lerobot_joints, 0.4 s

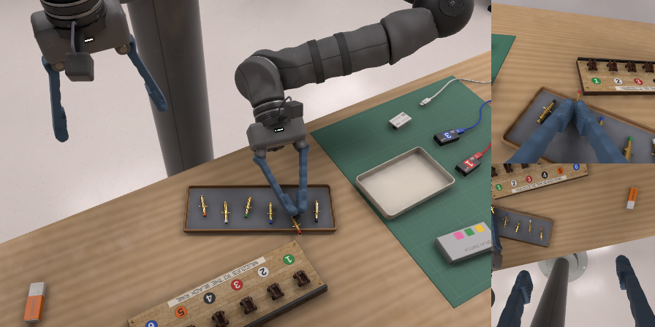R joints 94 38 -80 123 -123 123 -145, 400 -115 249, 0 0 -100, 16 -99 0, 124. L joints 58 41 -110 129 21 -110 -38, 477 148 23, 86 2 -50, 2 -100 0, 0. Camera 880 -40 697, -61 15 -78, 25 97 -1
{"right_j1.pos": 93.6, "right_j2.pos": 37.5, "right_j3.pos": -79.5, "right_j4.pos": 122.9, "right_j5.pos": -123.2, "right_j6.pos": 122.9, "right_j7.pos": -145.5, "right_grip.pos": 100, "left_j1.pos": 57.6, "left_j2.pos": 41.3, "left_j3.pos": -110.0, "left_j4.pos": 128.5, "left_j5.pos": 20.9, "left_j6.pos": -110.5, "left_j7.pos": -37.9, "left_grip.pos": 0}

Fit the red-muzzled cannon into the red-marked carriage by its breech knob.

{"right_j1.pos": 93.6, "right_j2.pos": 37.5, "right_j3.pos": -79.5, "right_j4.pos": 122.9, "right_j5.pos": -123.2, "right_j6.pos": 122.8, "right_j7.pos": -145.5, "right_grip.pos": 100, "left_j1.pos": 58.5, "left_j2.pos": 41.3, "left_j3.pos": -109.9, "left_j4.pos": 127.7, "left_j5.pos": 20.9, "left_j6.pos": -109.0, "left_j7.pos": -38.6, "left_grip.pos": 0}
